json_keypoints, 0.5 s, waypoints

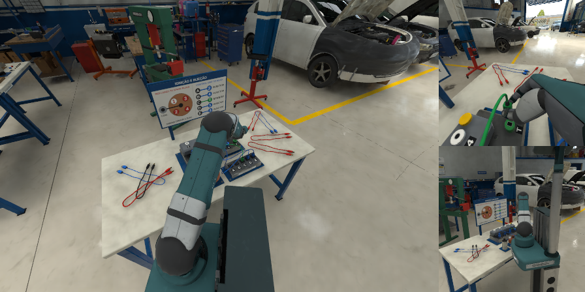R -97 -724 956, 39 -56 -73, -86 -51 -7, 2, tips 16 34 124, 16 57 125, 7 45 62. Base. Head -85 45. Camera -53 92 1628, 6 -71 -71, -100 -9 0
{"arm": {"points": [-143.5, -656.8, 1043.6, -87.4, -718.2, 956.5, -105.8, -729.3, 955.1], "thumb": [15.6, 34.5, 124.1], "index": [16.3, 57.1, 125.4], "middle": [6.6, 44.9, 62.5]}, "base": [0.0, 0.0, 0.000], "head": [-1.483, 0.783]}

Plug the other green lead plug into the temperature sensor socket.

{"arm": {"points": [-144.5, -658.2, 1003.3, -89.0, -720.0, 916.1, -106.2, -730.2, 914.8], "thumb": [16.9, 47.1, 120.0], "index": [18.2, 44.7, 120.7], "middle": [6.6, 44.9, 62.3]}, "base": [-0.1, 0.0, 0.000], "head": [-1.485, 0.783]}
